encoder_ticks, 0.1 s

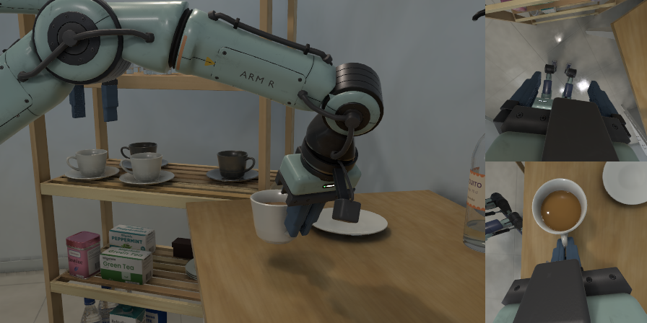R joints 45 26 -9 61 30 84 -118, 314 -525 84, 29 44 -85, 84 -55 0, 7. L joints -37 28 1 68 -23 88 38, 363 -10 205, 0 0 -100, 0 -100 0, 94. Torso joints 180. Camera -253 -827 320, 80 56 -22, 58 -82 0
2563,2341,1950,2744,2394,3006,707,7,1626,2364,2060,2824,1786,3047,2478,94,180

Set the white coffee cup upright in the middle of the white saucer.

2529,2342,1945,2736,2418,2948,831,0,1626,2363,2060,2825,1786,3046,2478,94,180
